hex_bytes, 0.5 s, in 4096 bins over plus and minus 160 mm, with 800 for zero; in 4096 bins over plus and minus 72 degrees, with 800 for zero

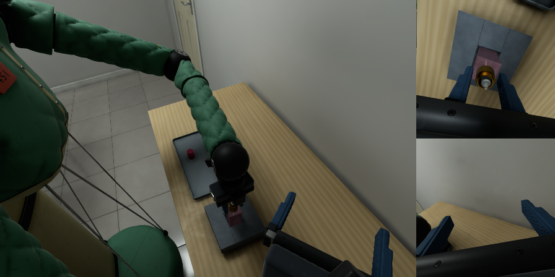R 143 333 150, 54 19 82, 84 -4 -55, 110. L 5 621 334, 0 100 0, 91 0 42, 40. Camera 739, -8 70 71, 99 11 0

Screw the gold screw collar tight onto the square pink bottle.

8008008008008008000007FC7FE8017FB7F91D8A2D
